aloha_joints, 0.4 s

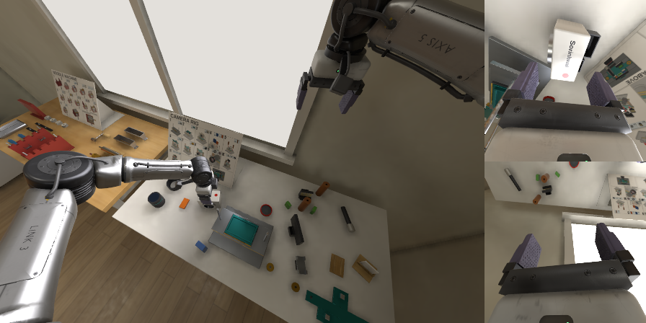R joints 118 20 -103 66 -64 98 -135, 608 -124 548, 0 0 -100, 0 100 0, 94. L joints 87 37 -117 94 84 -61 -23, 526 209 129, 0 0 -100, 99 13 0, 84. Torso joints 456. Base. Camera 233 12 777, 59 9 -80, 16 -99 0
[1.511, 0.645, -2.043, 1.647, 1.471, -1.067, -0.401, 0.90, 2.068, 0.342, -1.800, 1.151, -1.123, 1.713, -2.354, 1.00, 0.456, 0.000, 0.000, 0.000]

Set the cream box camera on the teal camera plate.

[1.480, 0.650, -2.052, 1.627, 1.451, -1.041, -0.413, 0.90, 2.068, 0.341, -1.800, 1.150, -1.123, 1.714, -2.354, 1.00, 0.456, 0.000, 0.000, 0.000]
